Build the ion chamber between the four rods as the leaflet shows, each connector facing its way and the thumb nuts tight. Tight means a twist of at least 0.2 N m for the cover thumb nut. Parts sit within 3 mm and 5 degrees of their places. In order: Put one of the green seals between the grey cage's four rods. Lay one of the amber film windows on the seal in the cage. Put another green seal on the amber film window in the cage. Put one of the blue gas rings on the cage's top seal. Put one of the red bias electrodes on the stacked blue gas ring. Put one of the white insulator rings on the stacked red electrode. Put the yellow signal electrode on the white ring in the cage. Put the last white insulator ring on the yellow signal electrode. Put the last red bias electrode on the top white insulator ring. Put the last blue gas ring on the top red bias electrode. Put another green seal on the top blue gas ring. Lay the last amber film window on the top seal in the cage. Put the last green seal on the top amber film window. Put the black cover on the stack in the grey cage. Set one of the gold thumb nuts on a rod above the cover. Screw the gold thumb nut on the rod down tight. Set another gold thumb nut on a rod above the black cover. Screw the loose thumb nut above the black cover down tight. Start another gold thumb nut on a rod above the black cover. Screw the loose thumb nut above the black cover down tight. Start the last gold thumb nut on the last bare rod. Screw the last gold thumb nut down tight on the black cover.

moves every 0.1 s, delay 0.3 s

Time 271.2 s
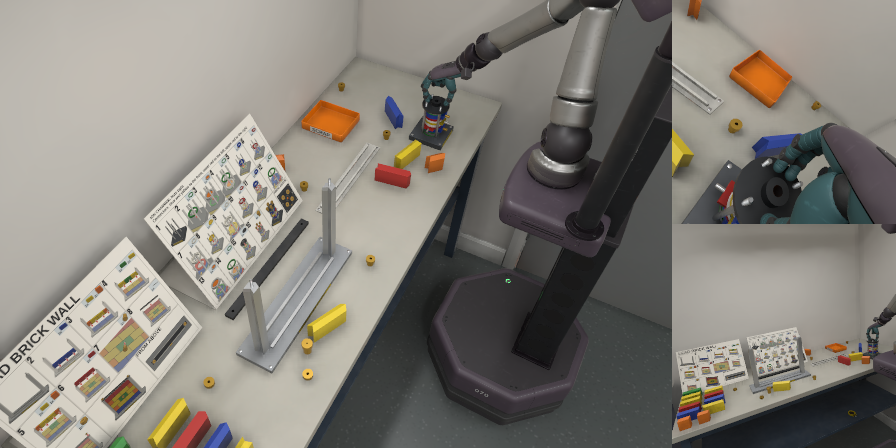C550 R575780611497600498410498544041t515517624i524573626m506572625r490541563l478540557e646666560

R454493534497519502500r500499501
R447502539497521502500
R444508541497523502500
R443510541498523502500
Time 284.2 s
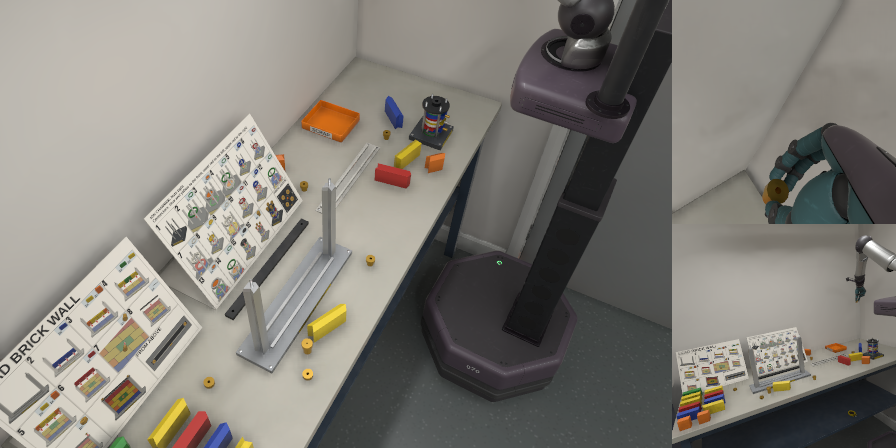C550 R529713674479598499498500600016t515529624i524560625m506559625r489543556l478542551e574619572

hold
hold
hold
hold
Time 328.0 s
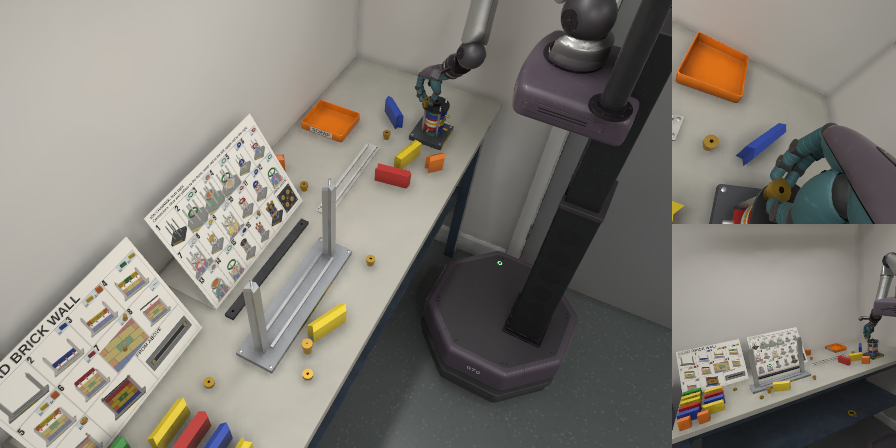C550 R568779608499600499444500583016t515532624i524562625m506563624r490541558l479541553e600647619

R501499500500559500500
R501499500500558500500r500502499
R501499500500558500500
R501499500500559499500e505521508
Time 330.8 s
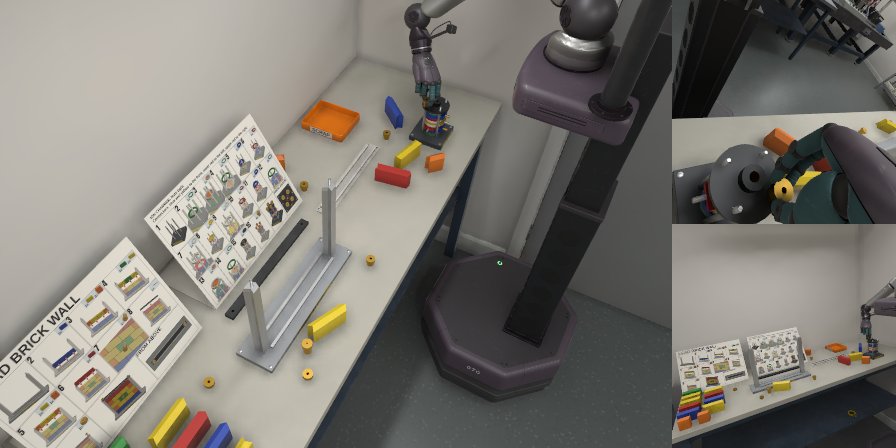C550 R569779609500600500527500404013t510533624i524558624m505565625r490543555l478542551e625672631

Rt501496500i500505500m500505500
Rt504492500i500509501m500506500r500498504l500498504
Rt506493500i500510501m501501500l500499503
Rt504496501i499506501r500498507l501498505
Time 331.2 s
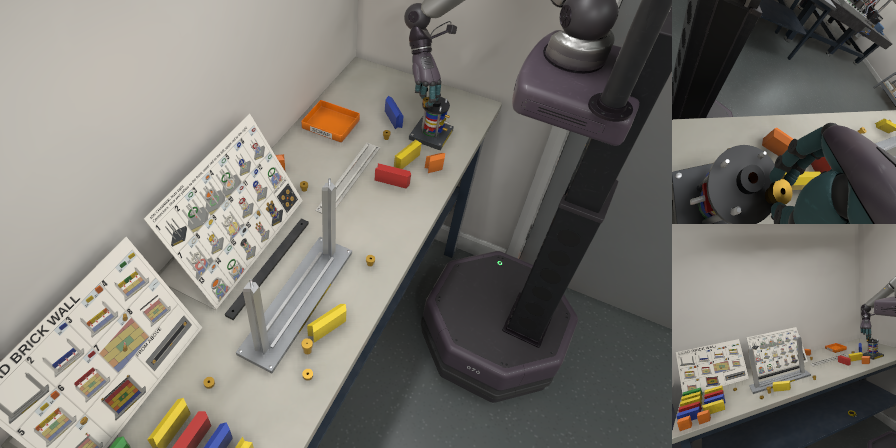C550 R568779609500600499526499403020t508530624i524561624m506567625r490543555l478542551e625671631

R501499500t502500500i499501500r500500504l500500503
R501494500501494500500t501501500r500500502l500500503
R500490499501485500500t501501500i500499500r500500502l500500502
R499489498500469500500
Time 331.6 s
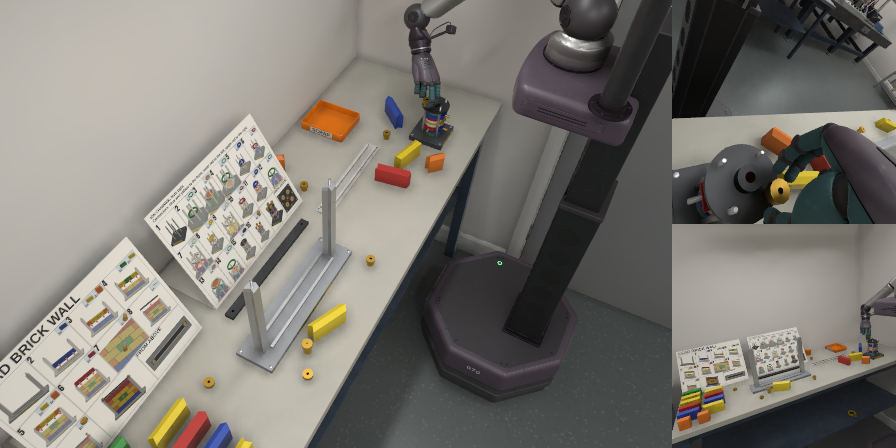C550 R568779608500600500526500403033t514523624i524570626m507570625r490541561l478540556e625672631

R499491498500455500500r500500502l501500501
R499494498500445500500r500500502l501500501
R500496499500440500500
R500498498501437499500r500499501l500499501
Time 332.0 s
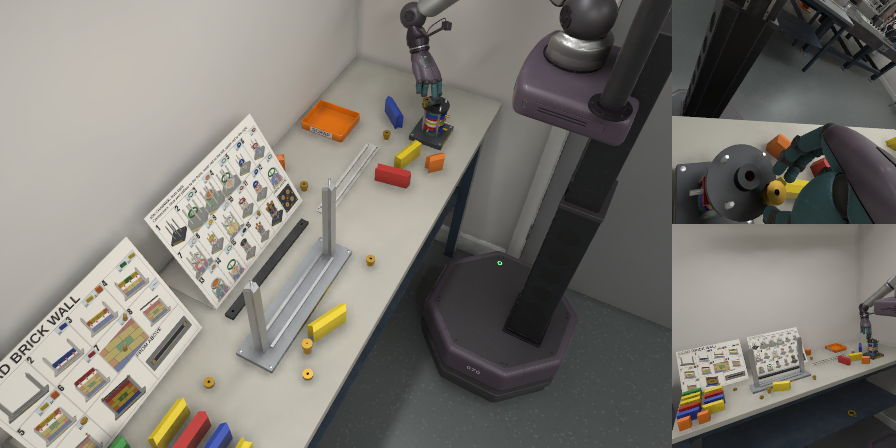C550 R568776608500600500543500410031t515524624i523569625m507569625r490541564l478540558e622670631

R500499499501439499500e464491486
R500502498501449499500
R500506499500462499500
R501506499500477500500
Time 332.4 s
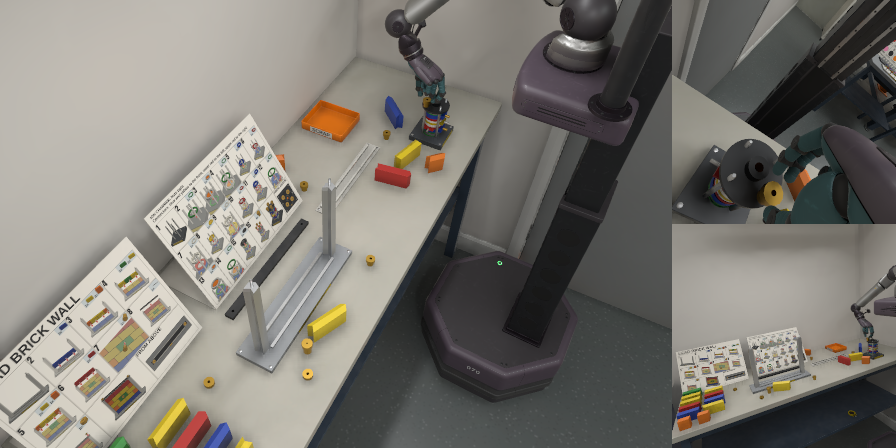C550 R568775608499600500588501453031t515524624i523569625m507569625r490540566l479539559e609667627

R501504499500488500500
R501501499
hold
hold
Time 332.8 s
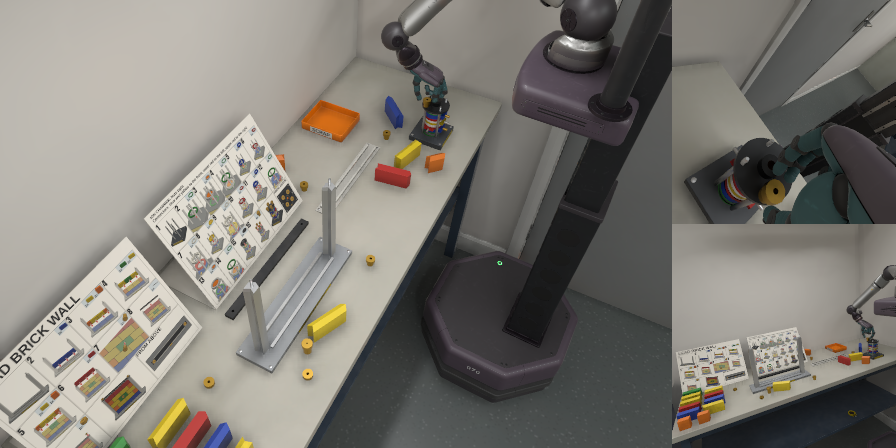C550 R567777608500600500600500492031t515524624i523569625m507569625r490540566l479539560e602666624

hold
R500503501t501503500i500498500m500498500
R500506502t501509498i500495499m500496499r500500499l500500499
Rt500505500i500495500m500495500r500500501l501500500
Rt500503500i500495500m500495500r500500501
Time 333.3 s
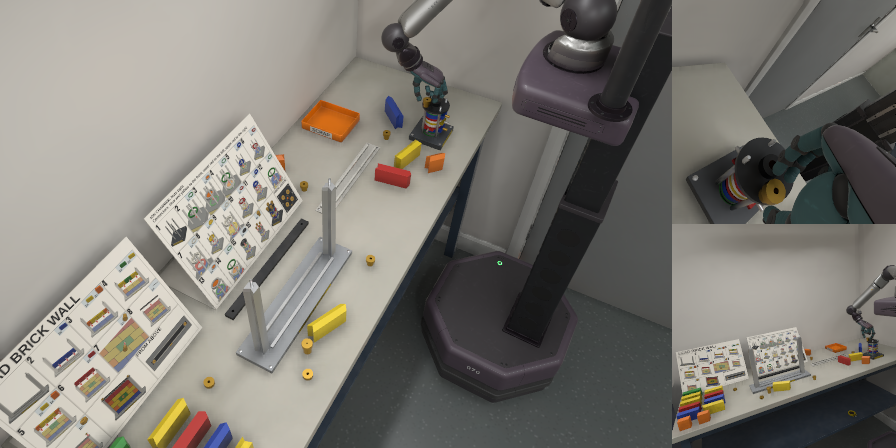C550 R567777608500600500600500495031t515524624i523569625m507569625r490540566l479539560e601666624

Rt500501501i500496500m500501500
Rt500503500i500495500
Rt500505499i500497499m500496499r500500499
Rt501516494i499492497m499489497r500500497l500500498
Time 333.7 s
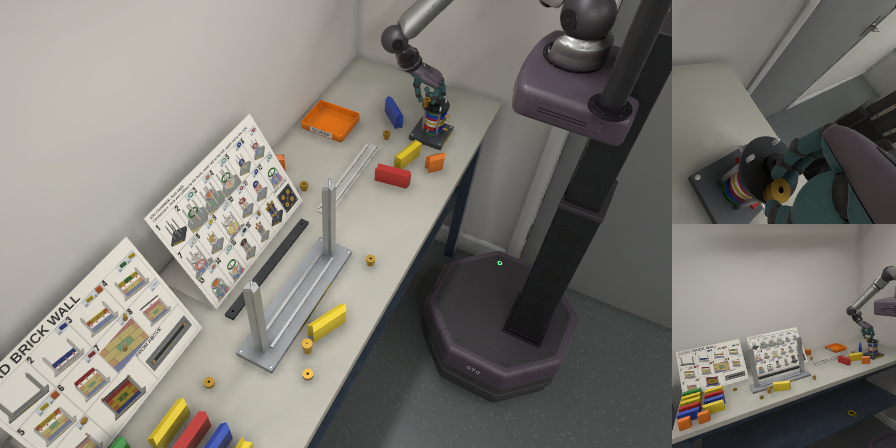C550 R567779609500600500600500494020t515530624i524563625m507565626r490540566l479539559e601667624

Rt502517494i498491497l500500497
R500500499500501500500t502518493i498491497m499490496r500500497
R500500499500506500500t502519493i498490497m500489496r500500497l501500497
R501500499500512500500t502521492i498489496m500488495r500500497
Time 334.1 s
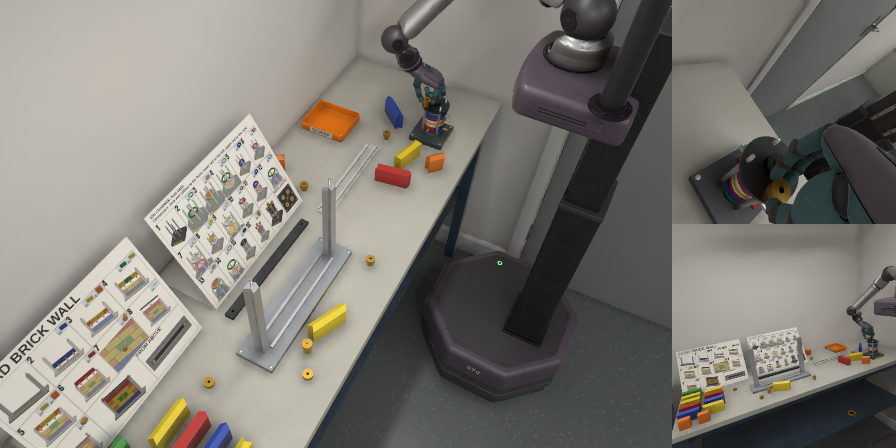C550 R567779609500600500600500494016t515532624i524561625m506564625r490540565l479539558e601667624

R501499499500521500500t503524491i498488496m499487495r500500497l501501498
R501499499500528500500t504527489i498487495m499485494r500500497l500500498
R501499499500534500500t505528488i498487495m499484493l500500498
R501500499500536501500r500501498l500501498
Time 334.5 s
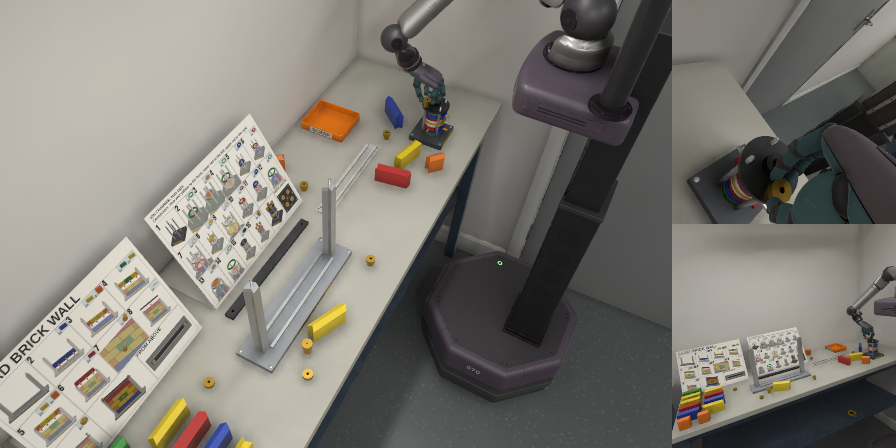C550 R567779609500600500599500488016t514532623i523561625m507564625r490540561l480539555e601668624

R501499499500537501500
R501499498500537500500
R500499498500538500500t512527489r499501499l500501499
R500499497500538500500t515528488
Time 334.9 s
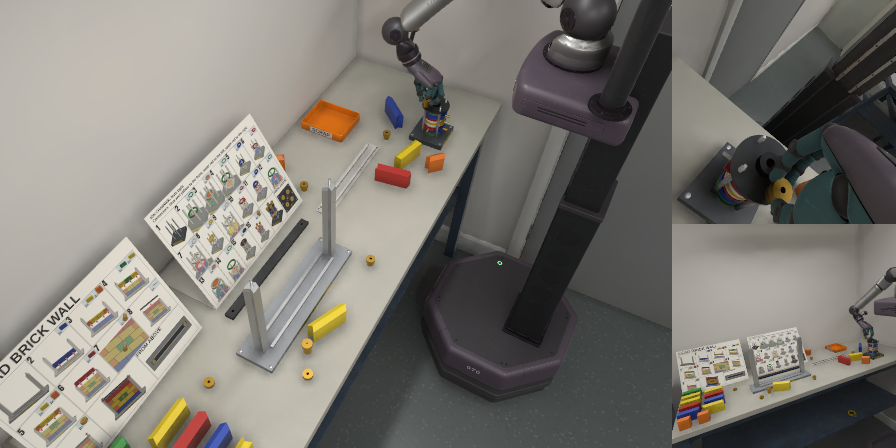C550 R567779609500600500589500455014t510533623i524559624m506565625r491540558l479540552e606670626

R500499497500538501500
R499499497500539501500t519527488i497491496m499482491r500501499l500501499
R499499497499539501500t521528488
R498499496499538501500t515529487i497491497m499477490r500501499
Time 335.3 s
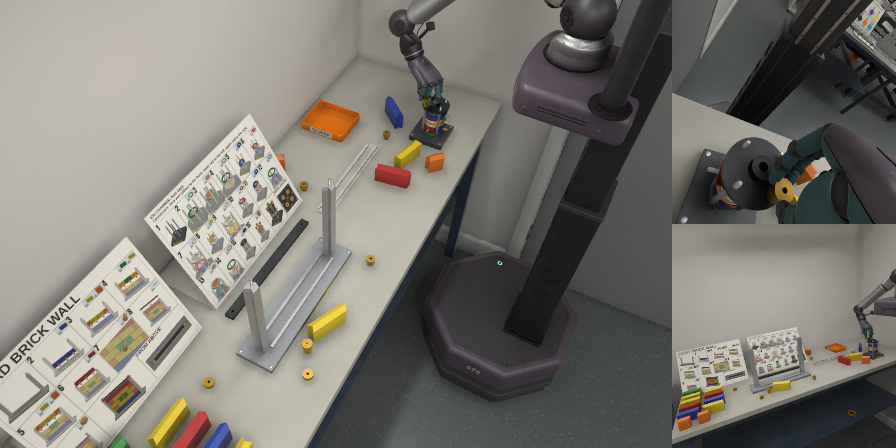C550 R568779610501600501565500424012t505534622i524557624m506565625r490541557l479541551e613671629

R496498496500533501500t504522491m499476490r500501499
R494498499501527501500t495513495i499491497m498483494
Rt494511495i499489496m496484494
R494499502500510502500t494513494i498487495m496483493
